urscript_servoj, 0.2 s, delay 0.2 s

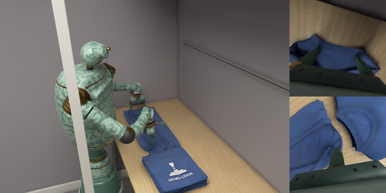R joints 55 -2 -86 83 76 -102 103, 371 95 92, 14 8 -99, 23 -97 -4, 0. L joints -28 44 39 68 81 -89 101, 129 679 15, 0 0 -100, 87 50 0, 107. Torso joints 427. Base. Camera 653 -1358 1072, -20 89 -41, 98 20 -4
servoj([0.9595, -0.0291, -1.4999, 1.4510, 1.3194, -1.7815, 1.7908]) # right
rq_move(255) # right
servoj([-0.4863, 0.7676, 0.6736, 1.1845, 1.4161, -1.5524, 1.7669]) # left
rq_move(6) # left
set_torso([0.427])
set_base([0.000, 0.000, 0.0000])

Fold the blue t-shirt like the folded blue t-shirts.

servoj([0.9577, -0.0364, -1.5070, 1.4839, 1.3559, -1.8406, 1.8928]) # right
servoj([-0.4813, 0.7668, 0.6695, 1.1743, 1.4117, -1.5472, 1.7596]) # left
set_base([0.000, 0.000, -0.0004])
